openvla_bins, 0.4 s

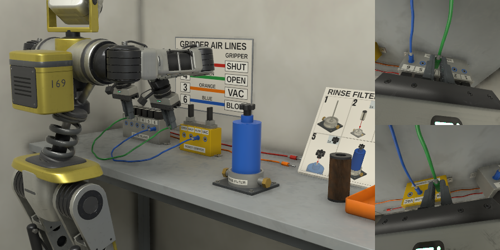R -59 -1 1981, 24 88 40, -71 -13 70, 13. L -229 -38 2147, 16 93 33, -70 -13 70, 13. Base. Camera 475, 0 -98 -18

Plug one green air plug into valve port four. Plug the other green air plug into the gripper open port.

134 154 138 128 128 128 0 134 158 140 128 128 128 0 128 128 128
